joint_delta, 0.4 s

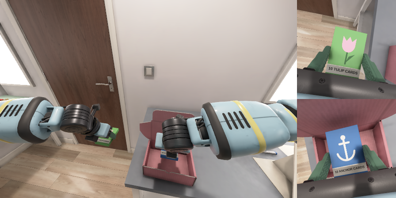R joints 138 14 -111 112 73 -72 102, 499 -13 142, 47 1 -88, 0 -100 0, 69. L joints 140 64 -116 128 67 -68 69, 501 288 145, 48 0 -88, 0 -100 0, 69. Torso joints 396. Base. Camera 207 19 528, 86 18 -47, 20 -98 0

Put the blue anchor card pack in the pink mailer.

R470494476488462519511498 L498499499499499501500497 T501 B500500500
